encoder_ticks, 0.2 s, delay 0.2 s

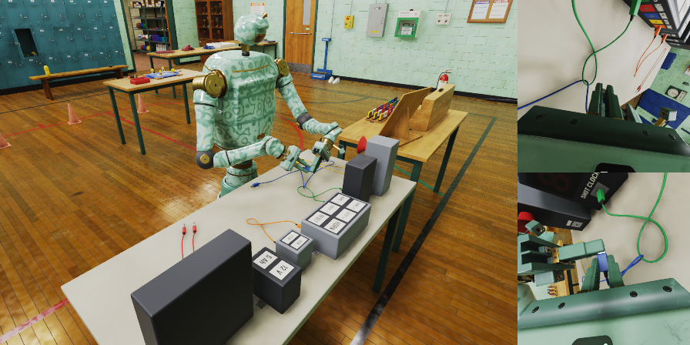R joints 17 23 -46 114 33 -58 84, 436 -7 106, 57 58 -59, -1 -71 -71, 15. L joints 33 12 -33 88 90 -94 61, 467 0 107, 0 -71 -70, -1 -70 71, 7. Torso joints 354. Base. Camera 1095 -1084 754, -59 66 -47, 75 66 -1
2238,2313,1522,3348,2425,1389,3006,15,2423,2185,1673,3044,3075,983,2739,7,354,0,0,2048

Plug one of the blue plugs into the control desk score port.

2238,2314,1522,3348,2425,1390,3005,0,2424,2184,1673,3042,3075,984,2738,24,354,0,0,2048
